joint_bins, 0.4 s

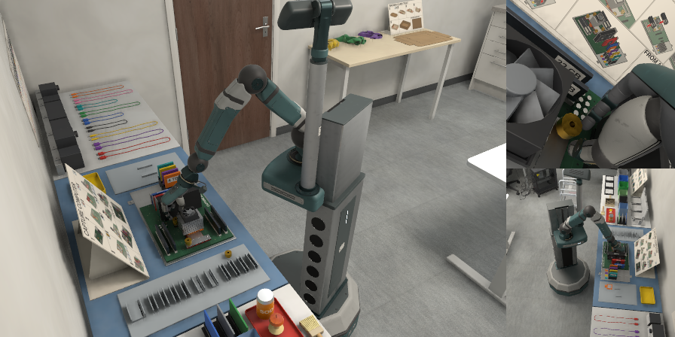R joints -58 34 115 -6 0, 334 475 52, 0 0 -100, 53 85 0, 7, tips 15 31 125, 15 63 126, 6 44 74. Torso joints 602. Base. Camera -608 1209 1064, 50 -65 -57, -80 -61 -1

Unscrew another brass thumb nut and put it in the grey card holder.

120 126 133 125 128 18 128 128 128 128 128 128 128 128 128 128 128 128 128
